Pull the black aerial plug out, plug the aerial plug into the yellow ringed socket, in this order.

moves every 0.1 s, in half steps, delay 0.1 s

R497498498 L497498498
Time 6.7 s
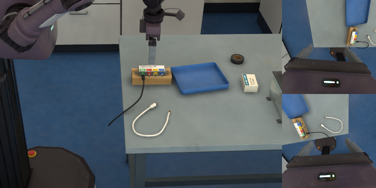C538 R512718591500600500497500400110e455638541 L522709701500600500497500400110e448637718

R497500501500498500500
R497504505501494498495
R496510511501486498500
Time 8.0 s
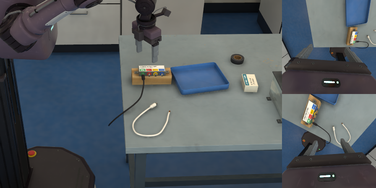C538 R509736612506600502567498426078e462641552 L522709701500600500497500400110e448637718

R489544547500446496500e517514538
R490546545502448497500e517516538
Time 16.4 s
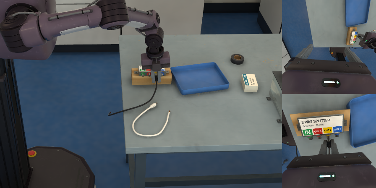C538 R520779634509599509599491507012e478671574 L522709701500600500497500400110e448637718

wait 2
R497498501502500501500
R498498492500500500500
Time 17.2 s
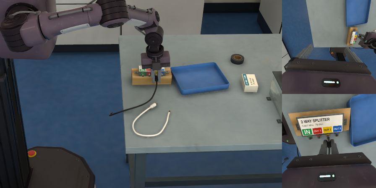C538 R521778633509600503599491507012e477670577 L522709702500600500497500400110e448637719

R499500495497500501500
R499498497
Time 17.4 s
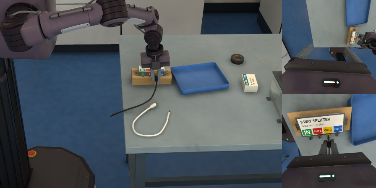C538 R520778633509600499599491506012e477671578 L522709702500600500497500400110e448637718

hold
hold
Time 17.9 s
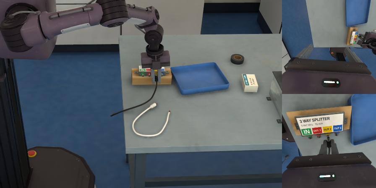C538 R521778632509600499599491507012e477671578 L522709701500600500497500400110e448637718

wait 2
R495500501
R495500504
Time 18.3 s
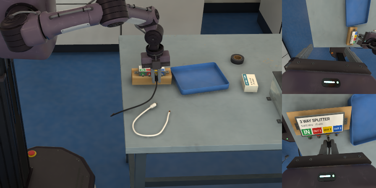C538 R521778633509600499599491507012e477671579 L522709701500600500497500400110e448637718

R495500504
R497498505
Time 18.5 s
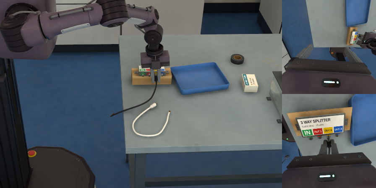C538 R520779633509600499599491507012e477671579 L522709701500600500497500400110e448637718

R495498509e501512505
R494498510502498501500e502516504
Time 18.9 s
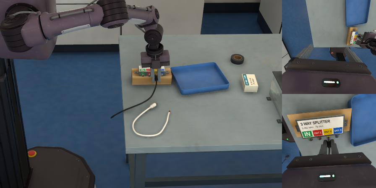C538 R520779634509600499599491506012e478673579 L522709701500600500497500400110e448637718

hold
hold
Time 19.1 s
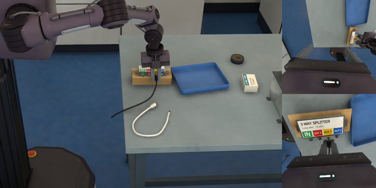C538 R520779634509600499599491507012e478673580 L522709701500600500497500400110e448637718

R493498512503498499500
R492498518
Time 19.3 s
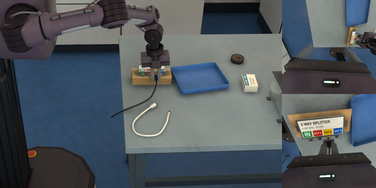C538 R520779634509600499599491506012e478673580 L522709701500600500497500400110e448637719

R490498524504496500500
R491498527
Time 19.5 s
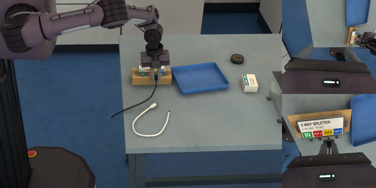C538 R520779634510600498599491506012e477673580 L522709701500600500497500400110e448637719

R491498527
L496500502
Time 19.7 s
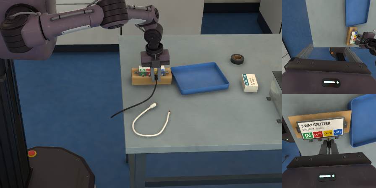C538 R520779635510600499599491507012e477673581 L522709701500600500497500400110e448637718

R493498512502498501500
R495498501502500501500
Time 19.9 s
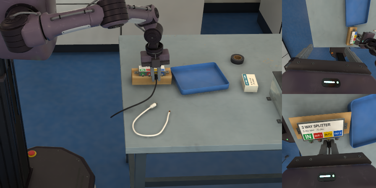C538 R520779636510600499599491507012e477674581 L522709701500600500497500400110e448637718

R496498495
R497500494500500500500
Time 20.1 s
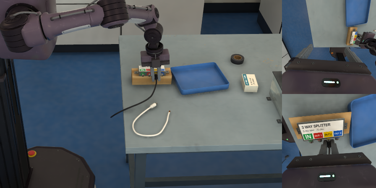C538 R520779636509600499599491507012e478673581 L522709701500600500498500400110e448637719

R497500494 L497496498
R498500492 L498496496
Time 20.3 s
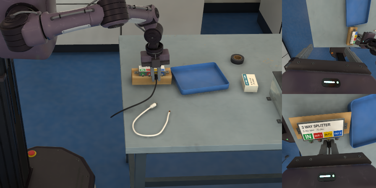C538 R520779636509600499599491507012e478673580 L522709702500600500497500400110e448637719

L499498495
hold
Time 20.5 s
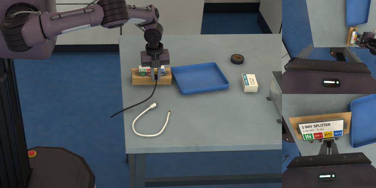C538 R520779636509600499599491507012e478673580 L522709702500600500497500400110e448637718

R498498492500502500516
R497500494
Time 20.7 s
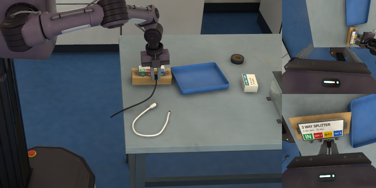C538 R520779636509600499599491507012e478673580 L522709701500600500497500400110e448637718

R497500498500500500520
R497500501
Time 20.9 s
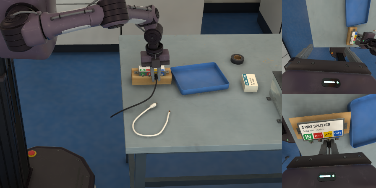C538 R520779636509600500599491506012e478674580 L522709701500600500497500400110e448637718

hold
R497498498
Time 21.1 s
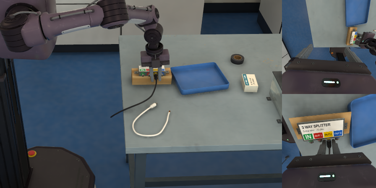C538 R520779636509600500599491506027e478674580 L522709701500600500497500400110e448637718

hold
L497498498
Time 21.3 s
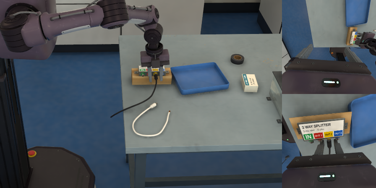C538 R520779636509600499599491507032e478674580 L522709701500600500497500400110e448637718

R499496497
R498486496
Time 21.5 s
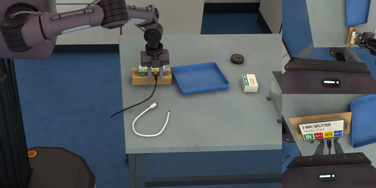C538 R520779636509600499599491507032e478674580 L522709701500600500497500400110e448637718

R496474495
R494456494
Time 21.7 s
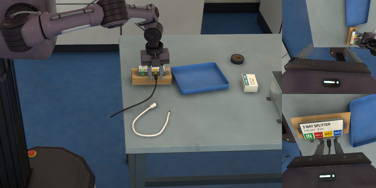C538 R520777636509600499599491507032e478673580 L522709701500600500497500400110e448637718

R492438493 L497498498
R493422492
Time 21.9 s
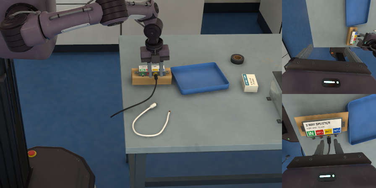C538 R520771635509600499599491507032e477670578 L522709701500600500497500400110e448637718

R493414492e485450494
R492422493
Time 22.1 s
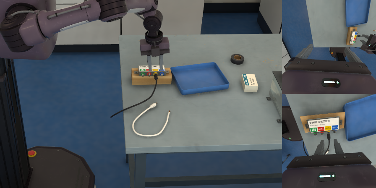C538 R519762635509600500599491507032e476665576 L522709701500600500497500400110e448637718

R493436496
R496454495
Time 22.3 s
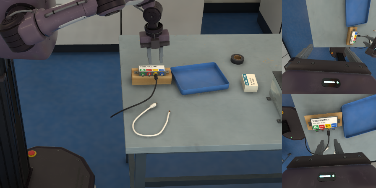C538 R518754634509600500599491507032e474659575 L522709701500600500497500400110e448637718

R498470496
R498486496
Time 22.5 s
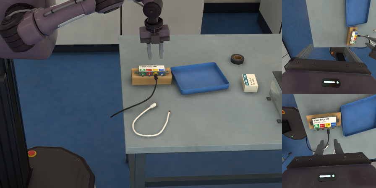C538 R518750634509600499599491507032e473657574 L522709701500600500497500400110e448637718

hold
hold
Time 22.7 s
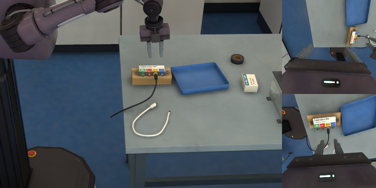C538 R518749634509600499599491507032e473656574 L522709701500600500497500400110e448637718

hold
hold
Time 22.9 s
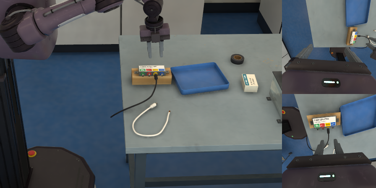C538 R518749634509600499599491507032e473656574 L522709701500600500497500400110e448637718

hold
R498500496
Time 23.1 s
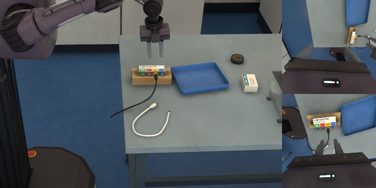C538 R518749634509600499599491507032e473656574 L522709701500600500497500400110e448637718

hold
hold
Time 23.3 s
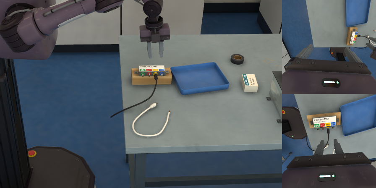C538 R518749634509600499599491507032e473656574 L522709701500600500497500400110e448637718

hold
hold
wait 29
done
